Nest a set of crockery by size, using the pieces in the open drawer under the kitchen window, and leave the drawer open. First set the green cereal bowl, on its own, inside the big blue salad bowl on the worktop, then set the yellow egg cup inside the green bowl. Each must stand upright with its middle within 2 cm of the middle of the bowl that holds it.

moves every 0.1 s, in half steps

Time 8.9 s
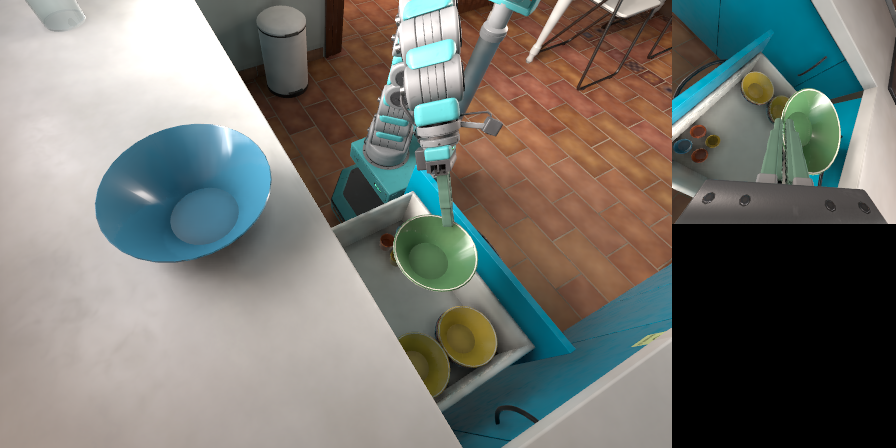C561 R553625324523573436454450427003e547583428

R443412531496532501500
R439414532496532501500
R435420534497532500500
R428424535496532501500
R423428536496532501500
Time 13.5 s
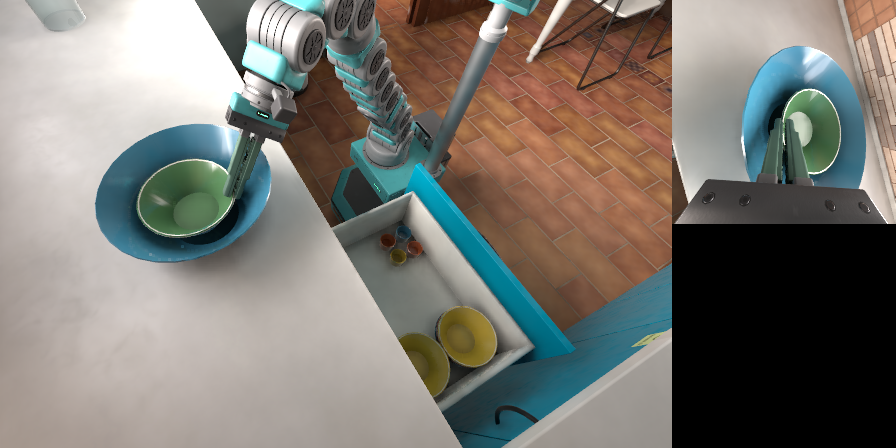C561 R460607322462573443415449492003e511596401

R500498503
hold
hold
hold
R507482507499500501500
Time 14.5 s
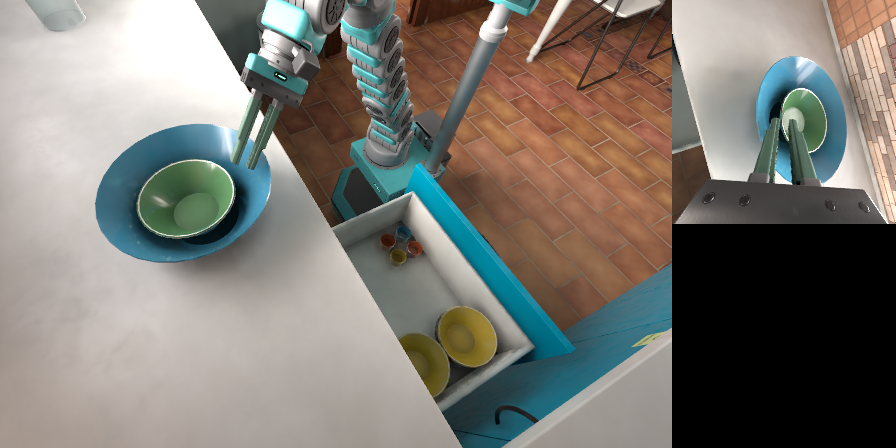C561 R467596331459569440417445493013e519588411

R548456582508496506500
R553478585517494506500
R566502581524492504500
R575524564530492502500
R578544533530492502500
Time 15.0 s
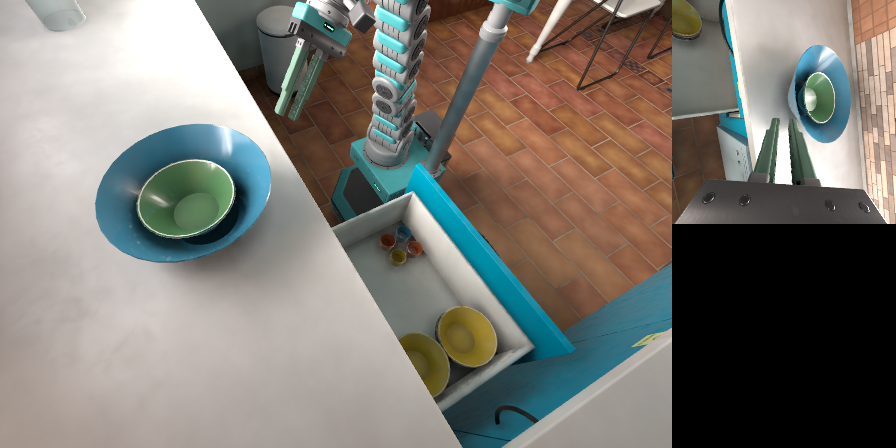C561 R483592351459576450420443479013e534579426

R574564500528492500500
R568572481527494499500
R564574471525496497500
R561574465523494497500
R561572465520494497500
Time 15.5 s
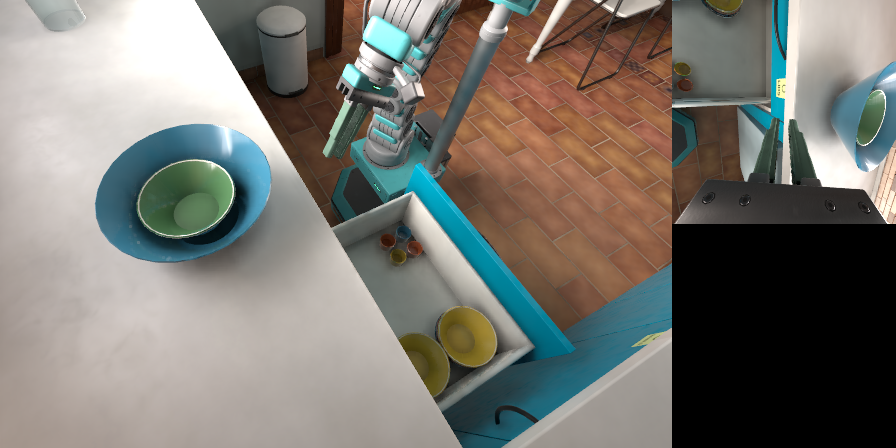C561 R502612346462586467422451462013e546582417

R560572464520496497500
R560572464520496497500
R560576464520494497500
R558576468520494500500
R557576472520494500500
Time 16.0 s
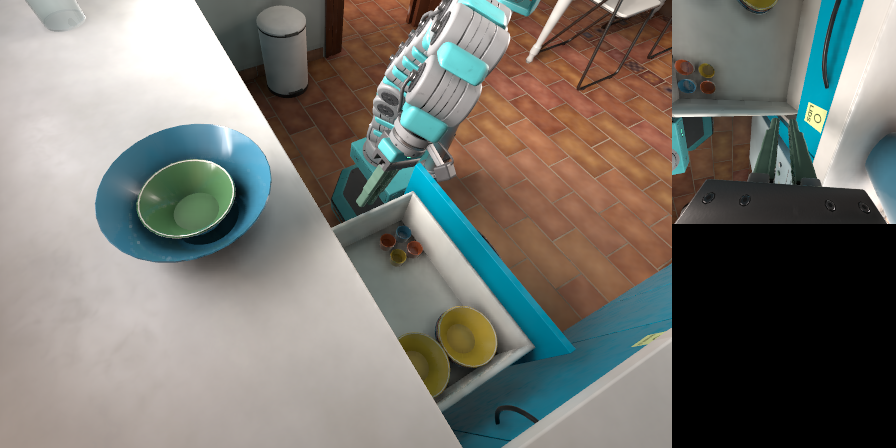C561 R516631336464591481423460451013e554590402

R554578478520494500500
R552584485520494500500
R554586489521494499500
R550588496524494499500
R545588500525494500500
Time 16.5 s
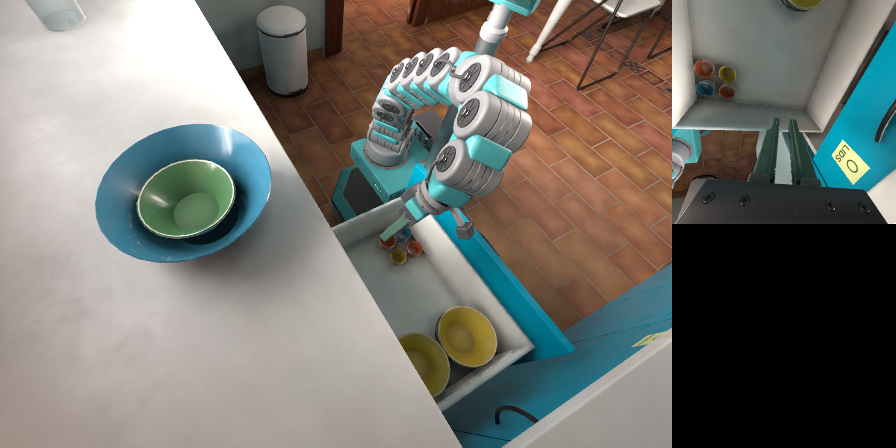C561 R533658330464593501427472438013e561601389

R545588506524492502500
R544590510524492502500
R538590519525494500500e530542459
R537592523528494500500e530542456
R537590526528494500500
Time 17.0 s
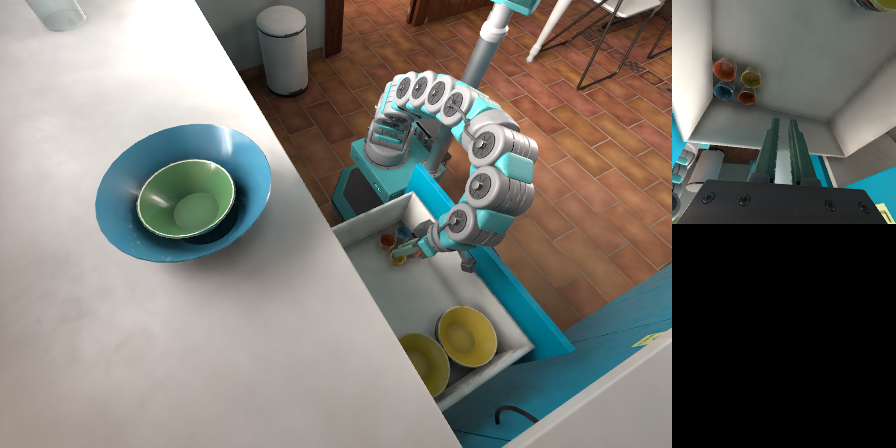C561 R544683334462590521431488428013e570612378

R534590526527494502500
R530578524523494500500
R525564520517496500500
R517548514514496500500
R513536510510498499500e510522476
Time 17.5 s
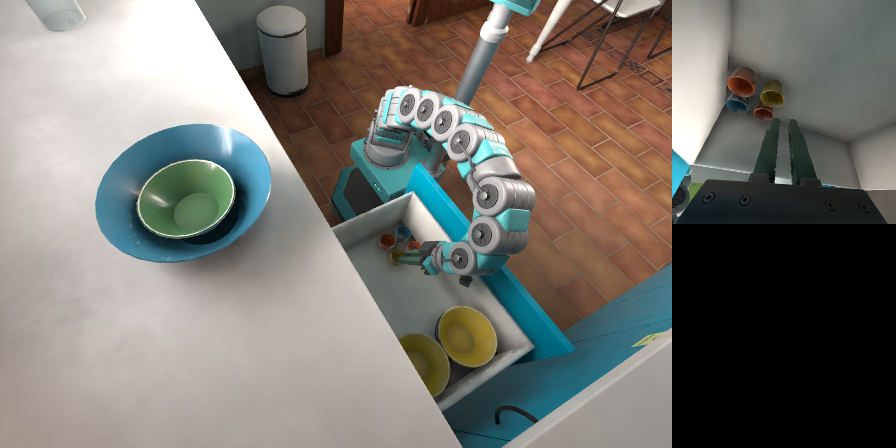C561 R552704339460583538435503424013e576626370

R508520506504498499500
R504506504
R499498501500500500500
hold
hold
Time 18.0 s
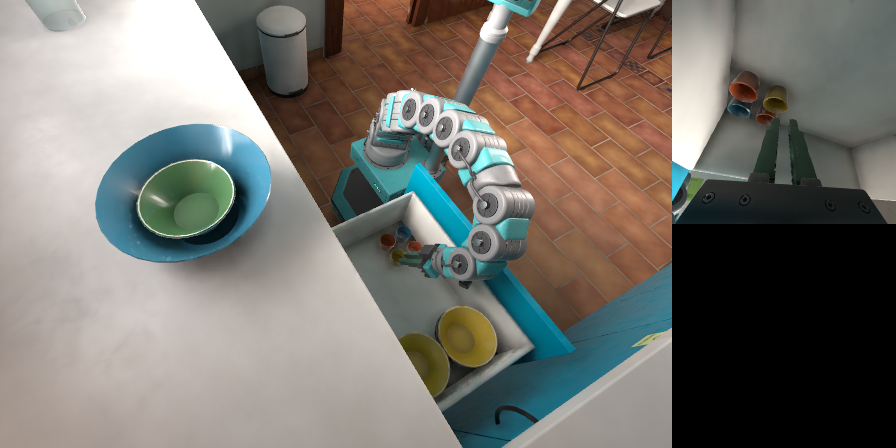C561 R553707340460583540436506424013e577627368

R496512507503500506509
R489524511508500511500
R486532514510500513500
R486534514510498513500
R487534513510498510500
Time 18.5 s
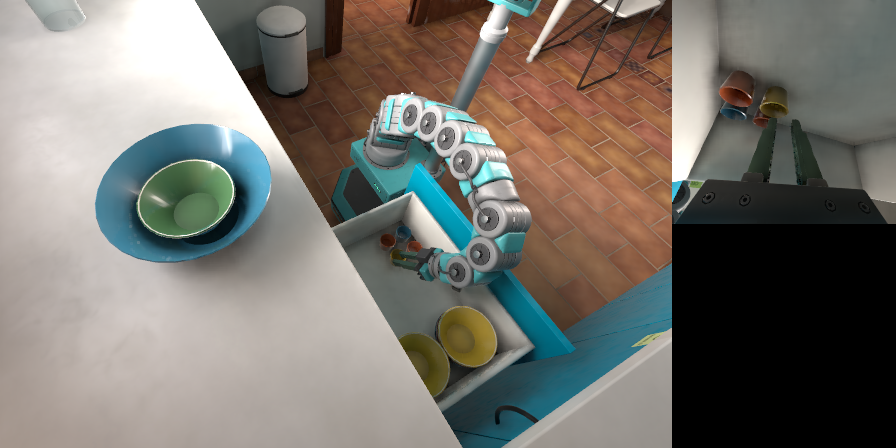C561 R550713343453576545436505424022e580634365

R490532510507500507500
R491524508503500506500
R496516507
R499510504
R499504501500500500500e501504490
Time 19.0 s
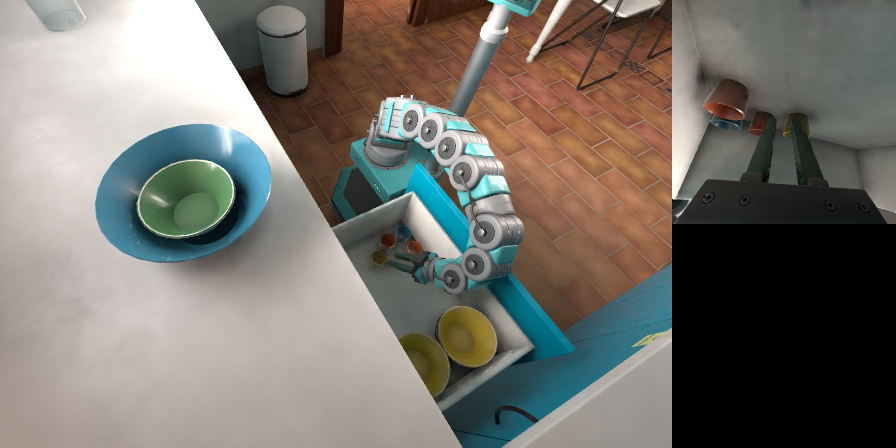C561 R548720344450572548435505424022e581639363

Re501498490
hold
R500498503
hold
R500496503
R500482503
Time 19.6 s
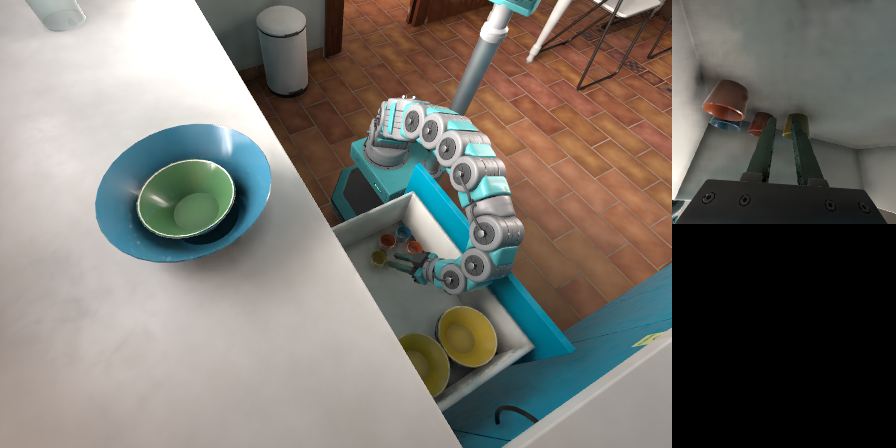C561 R548720344450572548435505424022e581638363

R499466501499500499500
R490454496496500496500
R480450489494500494500
R468460481496500493500
R461474477496500493500
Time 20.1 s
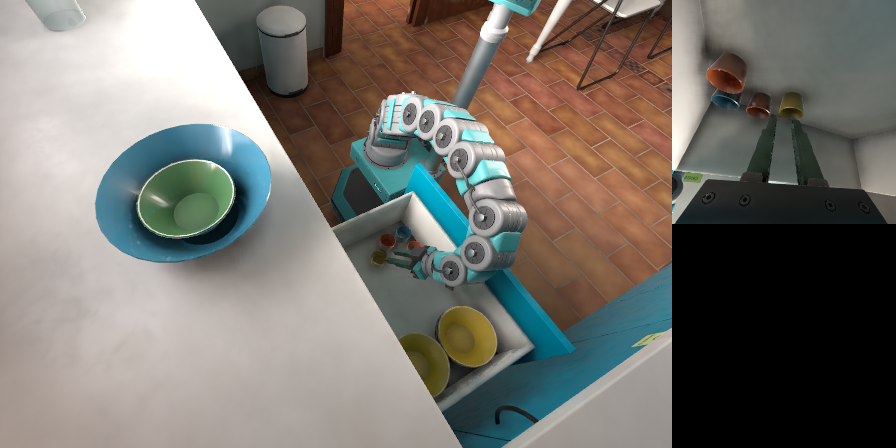C561 R544709342453576545436505424022e576631365

R463484480494500494500
R472488486496500496500
R482492493
hold
hold
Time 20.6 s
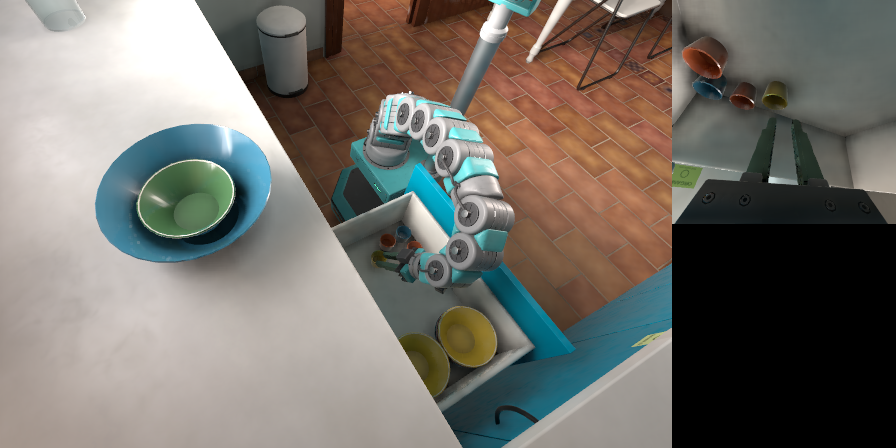C561 R537707338456578543436506424022e570629364

hold
R491512506501500504500
R484528510506500509500
R482536513508500509500
R482536513507498510500
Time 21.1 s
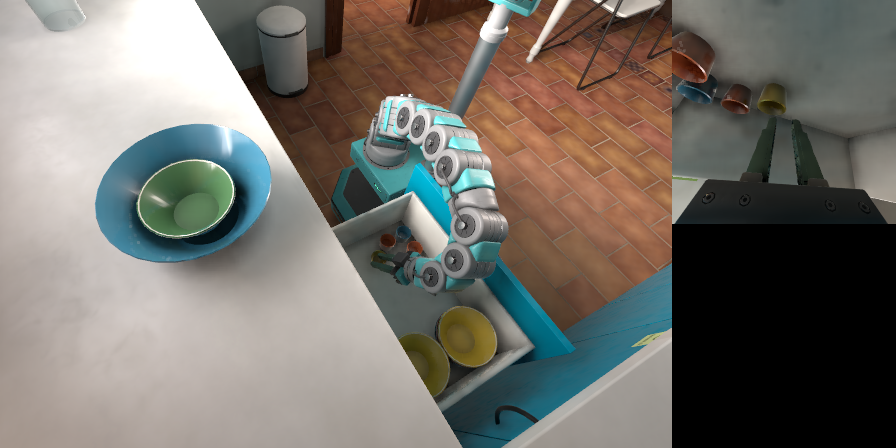C561 R534713341451574547435506424022e570634362

R486530511506498509500
R490526510504500507500
R491522508
R496516507501500501500
R499508504501500501500
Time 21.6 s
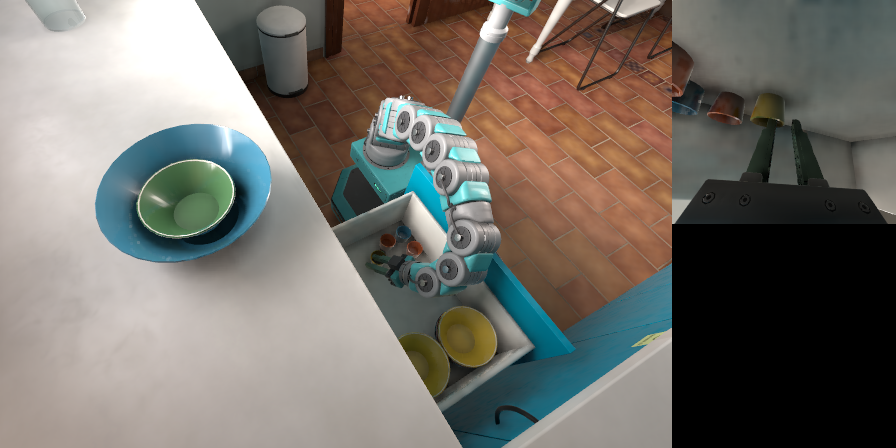C561 R532719342448570549435505424022e571639360

R499504501
R499502501
R500500503
hold
hold
R501498501500500500497
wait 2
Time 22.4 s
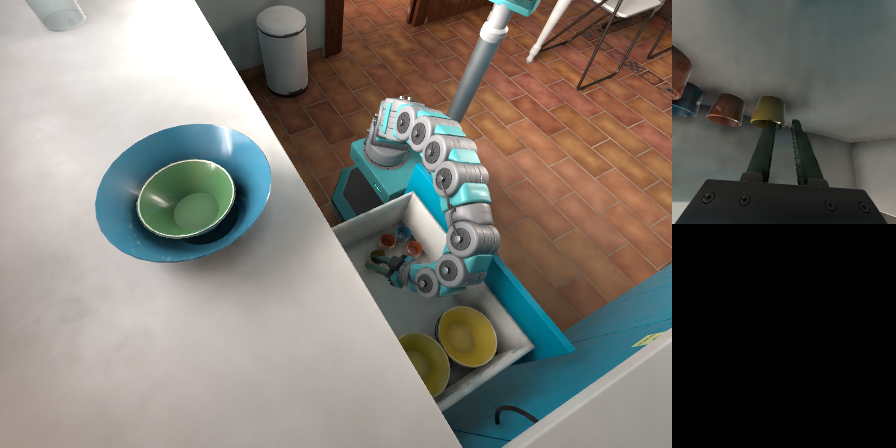C561 R532720343447569549435505424022e572640360

hold
R500498500500500500497
R500498500500500500497
R499498501500500500497
R500498503500500500497
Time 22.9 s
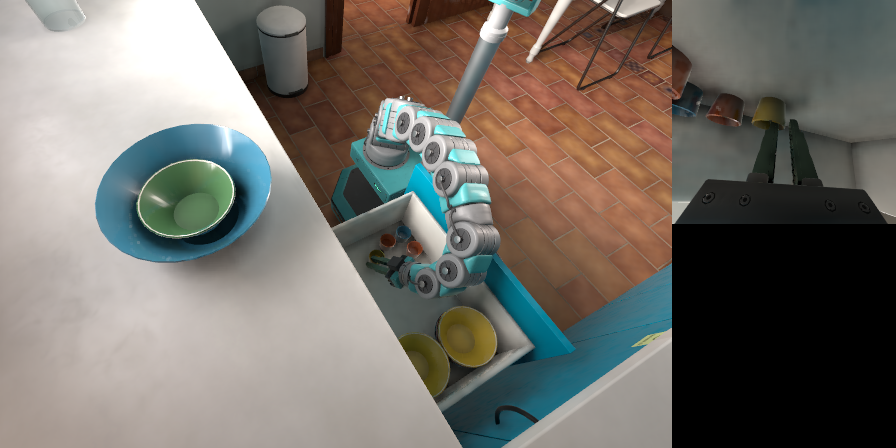C561 R532720342447569550435506424014e571640359

R500498503500500500497
R501498501500500500497
R500498500500500500497
hold
R500500503500500500497
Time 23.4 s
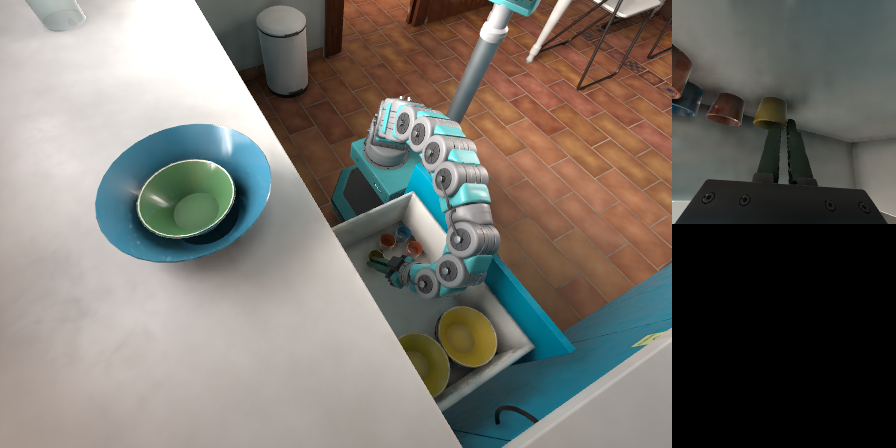C561 R532720342448569550435506424008e571640359

hold
hold
hold
R499490501
R499478501
R501466501497500500500
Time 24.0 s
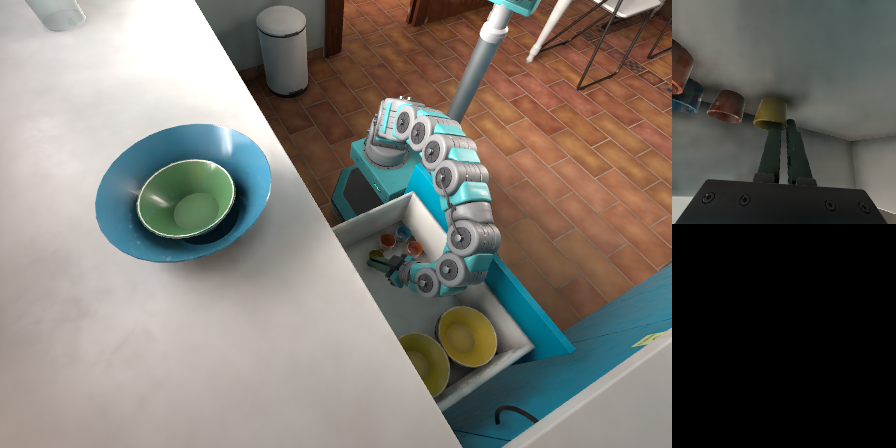C561 R531718342448569550435506424007e571639360

R501460501
R501462501
R500472500
R500482500
R500490500
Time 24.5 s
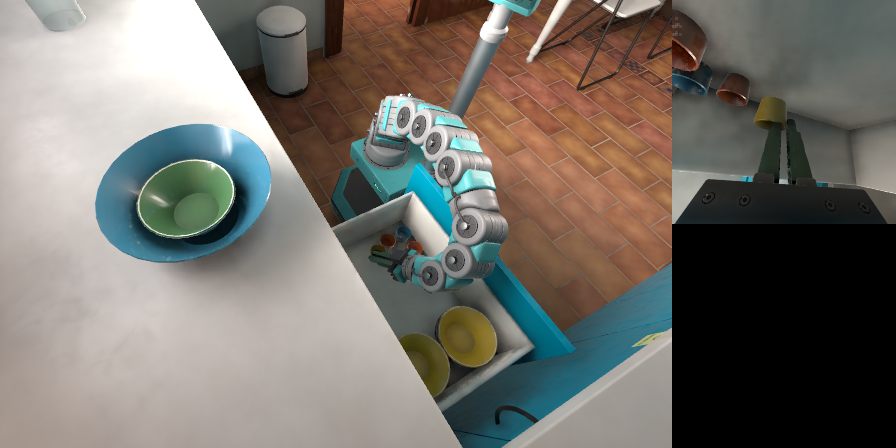C561 R532711343448570549435505424007e571634362

R500494500
hold
hold
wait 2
Re504496496
hold
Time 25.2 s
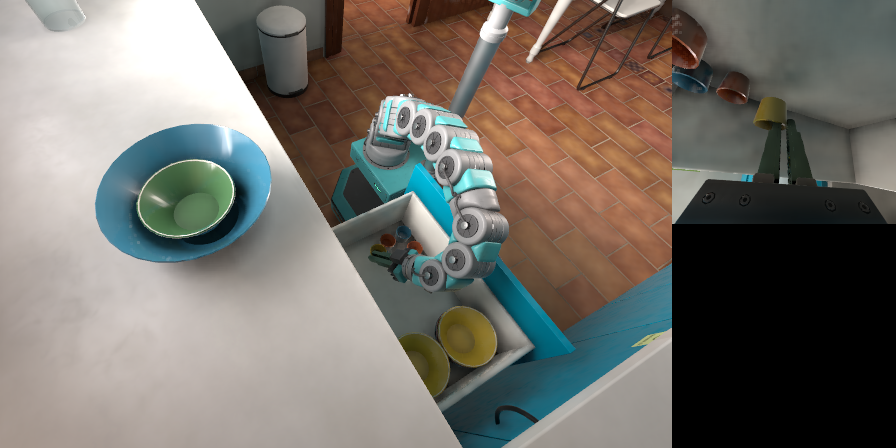C561 R532710342448570549436505424007e572633362

hold
R499498501
hold
R499494501500498500500
R497476500500492500500
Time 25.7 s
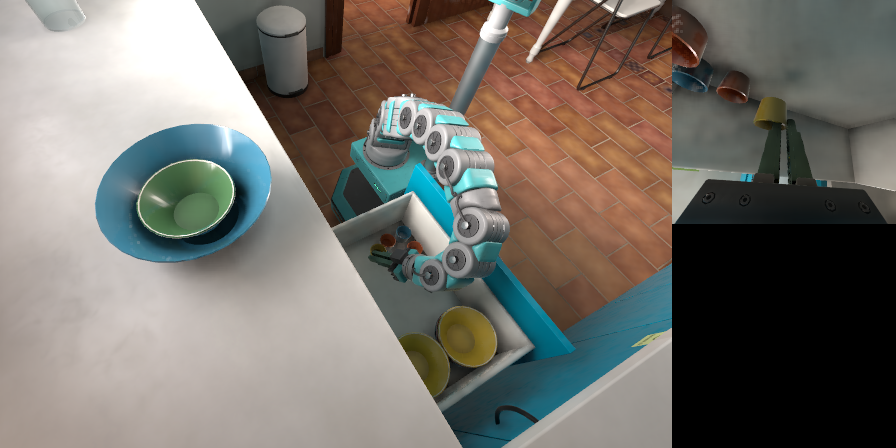C561 R531709342447570548437505423007e572633362

R496456499500486500500
R493436496499480501500
R492422494500474503500
R489406494501470501500
R487398493501468501500
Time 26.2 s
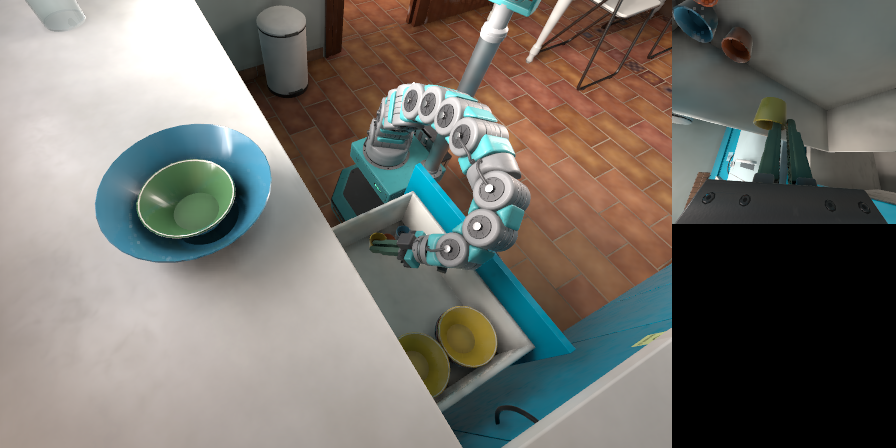C561 R529688341437569534456505410007e576622372

R487398493501466501500
R487396493500466503500
R486396497501466501500
R483396497501466501500e488432556
R479398498499466501500e480432559
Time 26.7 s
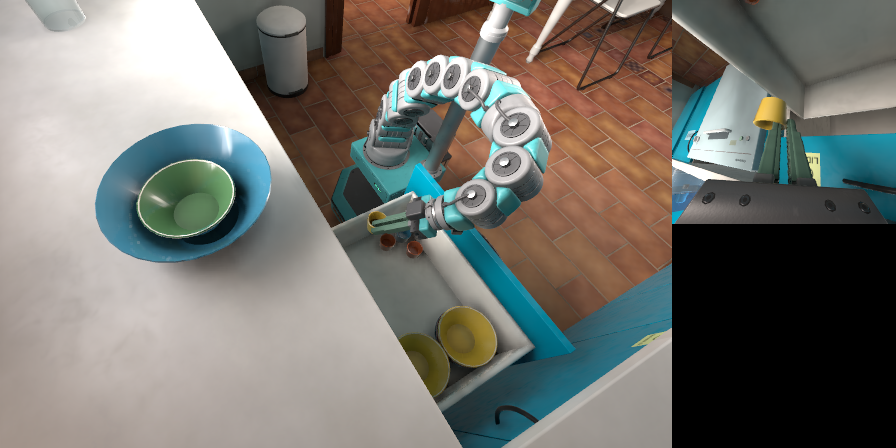C561 R525661339429569513486505401007e579606388

R475396500501460501500
R470394507500462503500
R466402508500464503500
R463404511499464501500
R459408515499466501500
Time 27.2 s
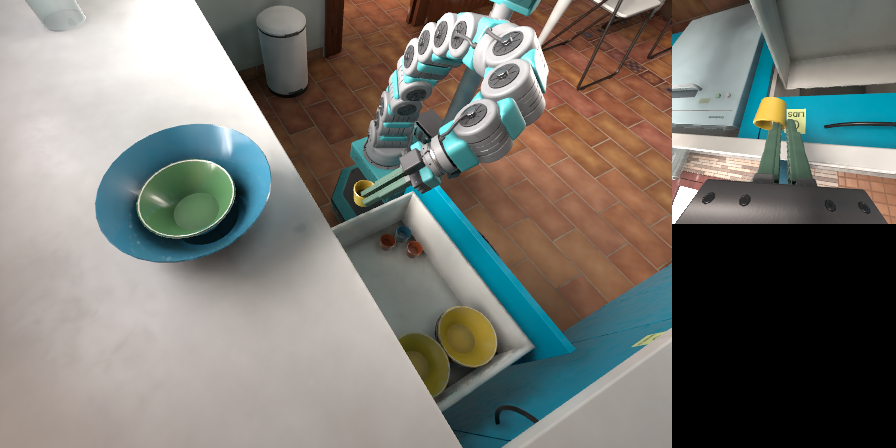C561 R516633341428568487522505403007e571591409

R455410520500466503500
R452414522500466503500
R449418528501466501500
R446420531500468500500
R443424531499468501500
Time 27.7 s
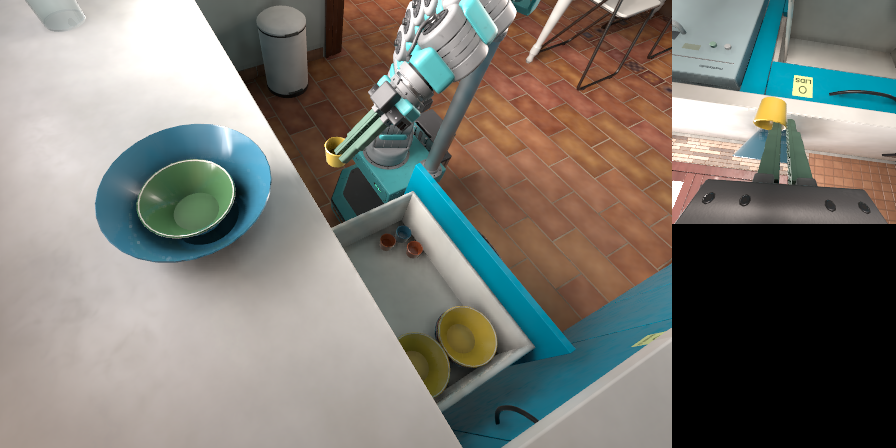C561 R502610348436568465552505415007e558581428

R440424531499468501500
R440424531500468503500e429486550
R438428525499468504500e430492535
R431432509496470504500e439496510
R424438494497474506500e448504481
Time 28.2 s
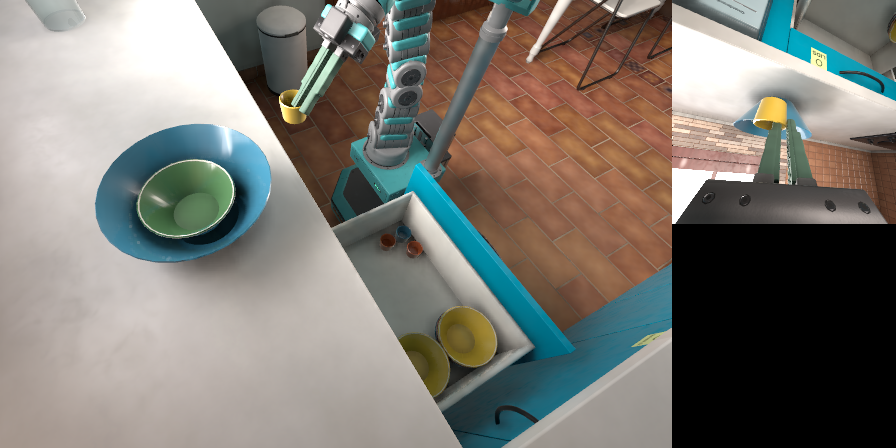C561 R484590354448566446575505434007e539577439

R421452471496478507500
R422466459493484507500
R435482452491490508500
R447490449491496508500e476522439
R455492449493498507500e476526433
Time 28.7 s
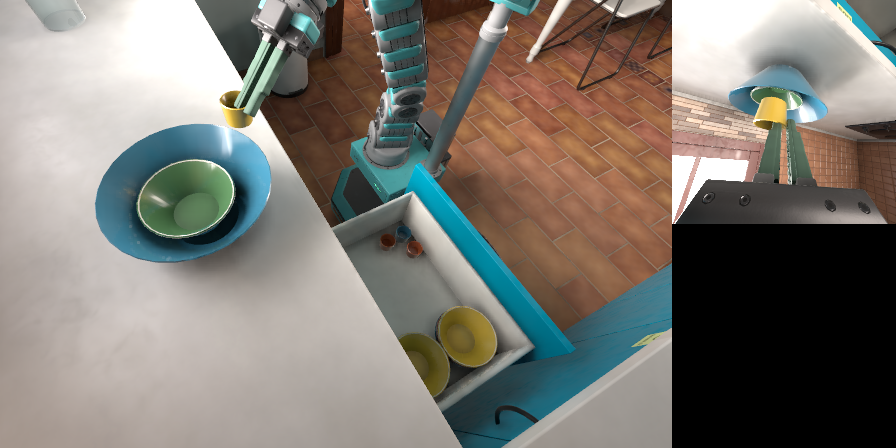C561 R465584342451560437582506443007e529582422

R455498446493500507500e472532426
R456500445491500506500e466538429
R464500455493500504500e462534445
R473498467496500504500e469520472
R487498482497500503500e484506493
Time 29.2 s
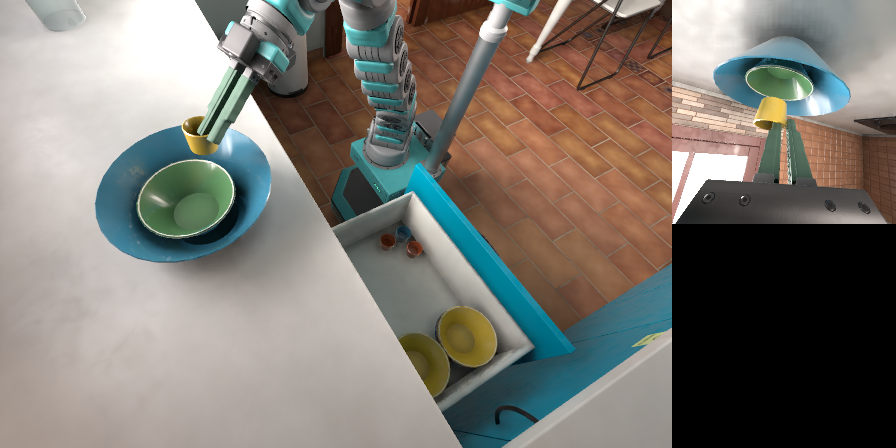C561 R456585330449555434581507442007e520591405

R496498493e496500504
R501496499497498500500e500498506
Re501500501
hold
hold
hold
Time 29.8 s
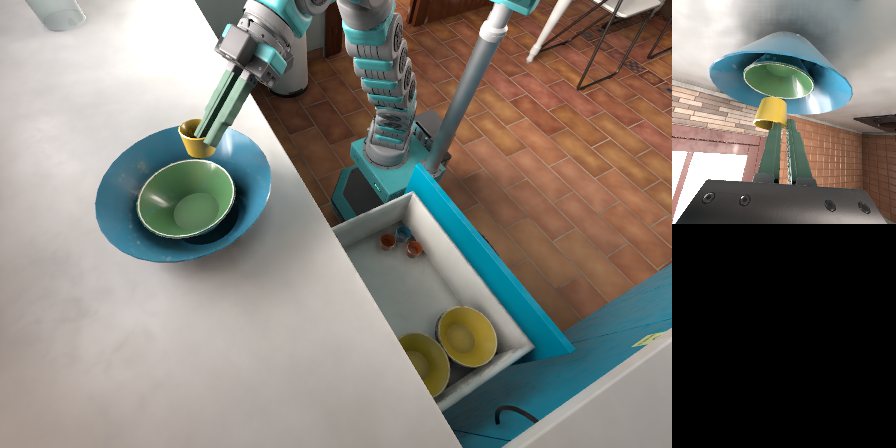C561 R456584329449554433582506443007e519590406

hold
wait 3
R497510497501500499500e494500500
R492522489504500499500e489502500
R486532486506500497500e486510489
R483538483504500496500e482520476
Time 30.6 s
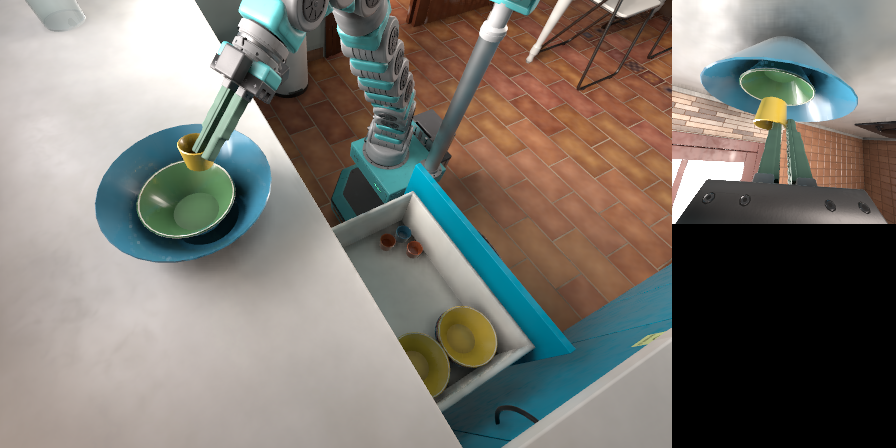C561 R453590326450557435582506443007e517591406

R482546476506500494500e478526472
R480550474507500496500e473522473
R480548477507500496500
R486542483504500496500
R487538484504500496500
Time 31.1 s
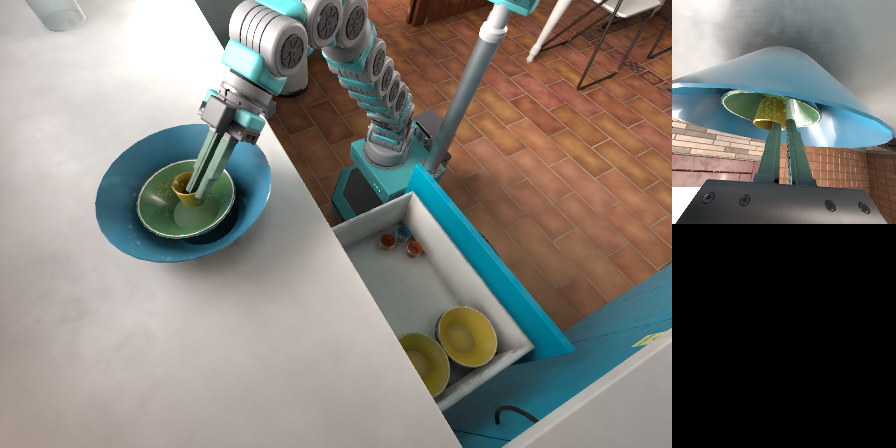C561 R448604319453563439582506443007e511597399

R492530491504500496500
R494528491506500497500
R499518499504500499500
R499510501501500499500
R500502506
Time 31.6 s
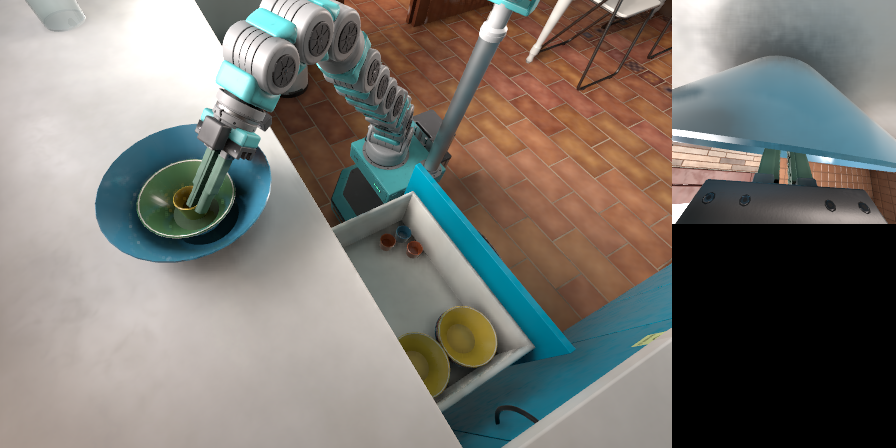C561 R447610317454566441582506444007e509600396

hold
hold
hold
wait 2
R501498501500500500511
R501496501e492510489
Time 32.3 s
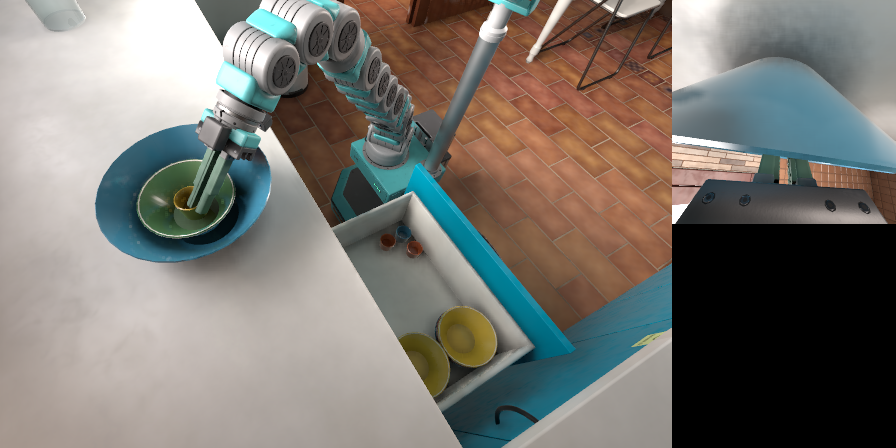C561 R447610317455567441582506444007e509599396

Re492508491
hold
hold
hold
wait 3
R499498504
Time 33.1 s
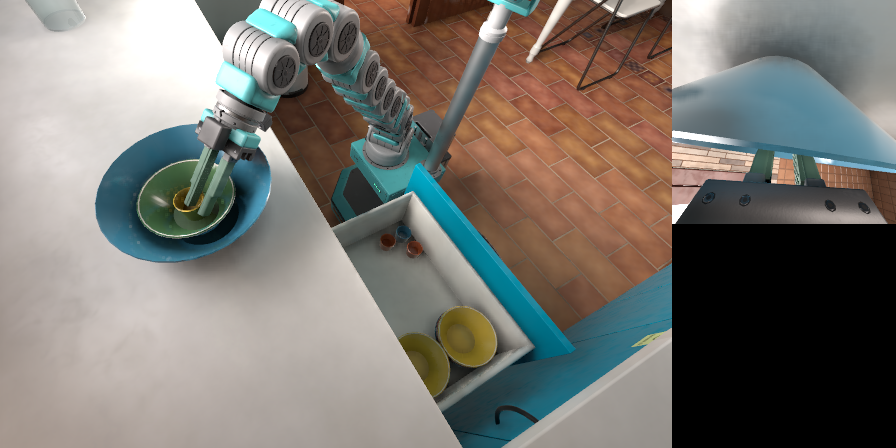C561 R447610317455567441582506444018e508600396

hold
hold
hold
R510478513500500500540e499496504
R520458526499500501540e503486514
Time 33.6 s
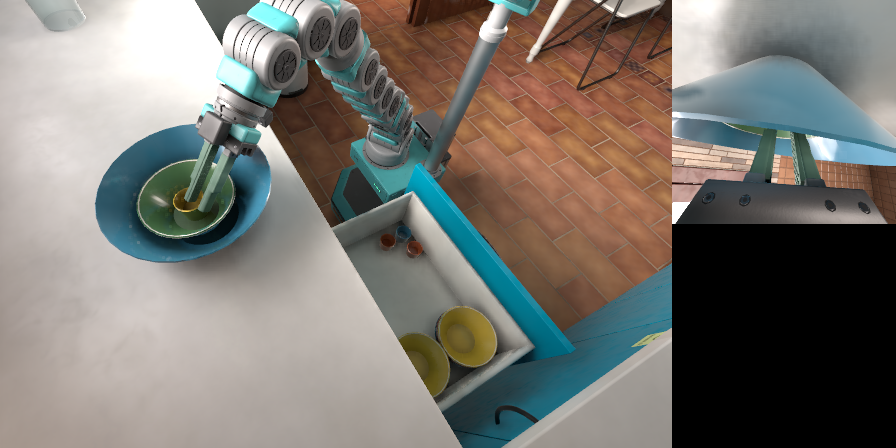C561 R448607318454567441582506443018e508599397

R528444540494500503540e521470530
R536436548494500503540e531464545
R543436558497500503540e536456554
R546438570499500501540e541454561
R558444575500498500534e543460561
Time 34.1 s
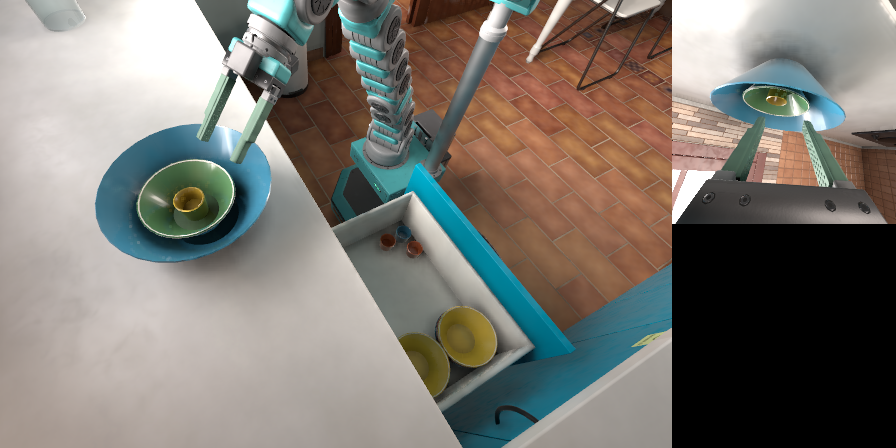C561 R459590334453563439582506443059e518587412

R559452580501500499500e543464558
R558456578503500497500e539470551
R555458575503500497500
R548468565504500496500
R541474555506500497500
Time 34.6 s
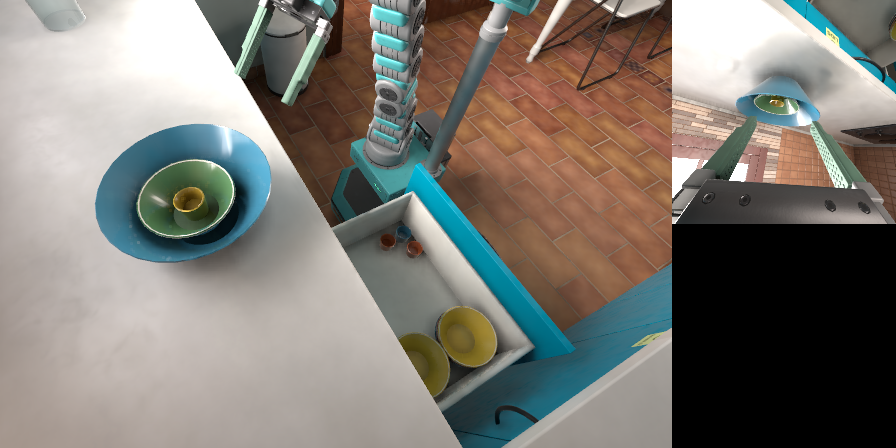C561 R474580353454565440582506443080e530578428

R529480538
R520488526
R508494514501500499500
hold
hold
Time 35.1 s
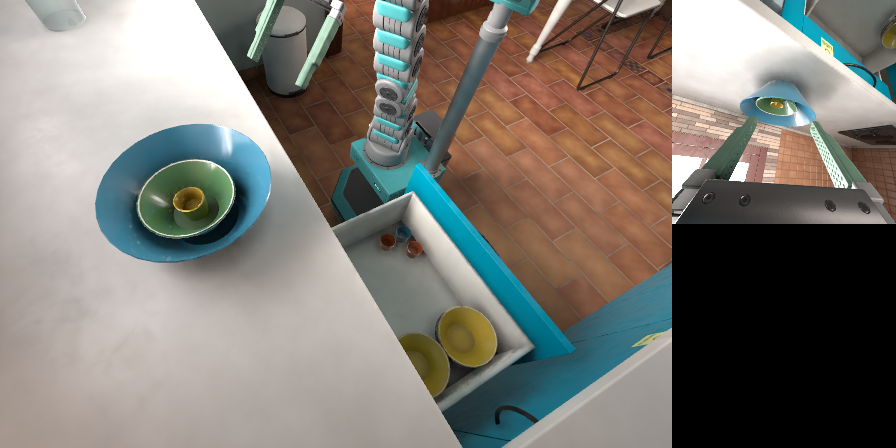C561 R478578358454567441582506444080e532577430

hold
hold
hold
hold
hold
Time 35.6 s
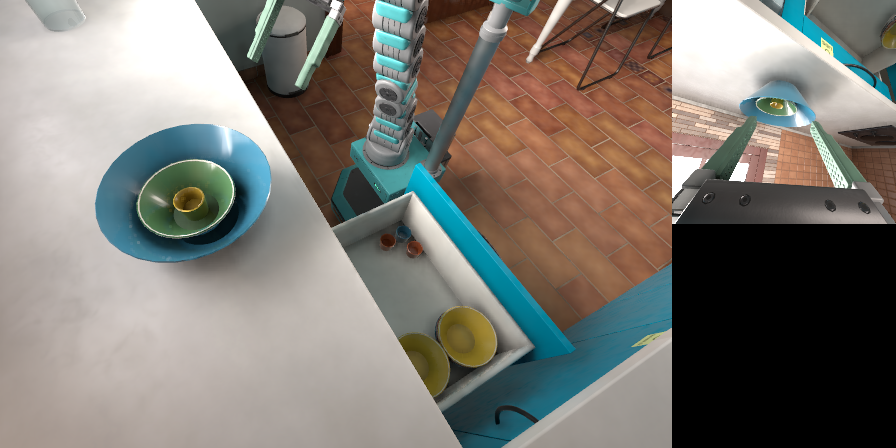C561 R478578358454567441582506444080e532577430

hold
hold
hold
hold
hold
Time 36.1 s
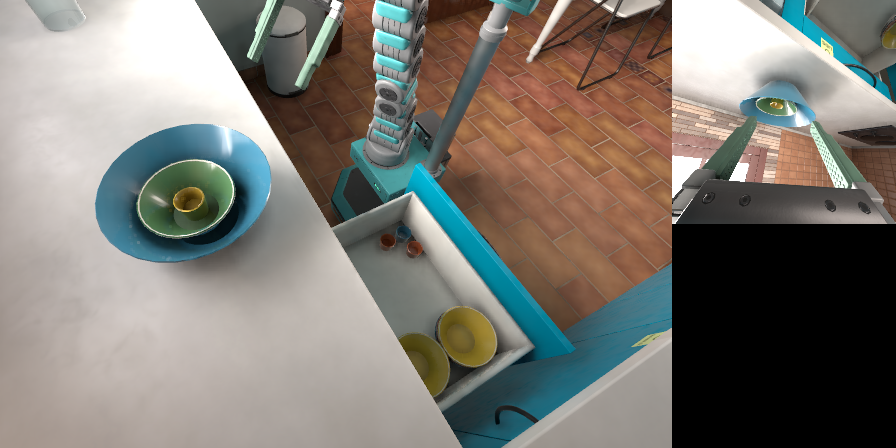C561 R478578358454567441582506444080e532577430

done
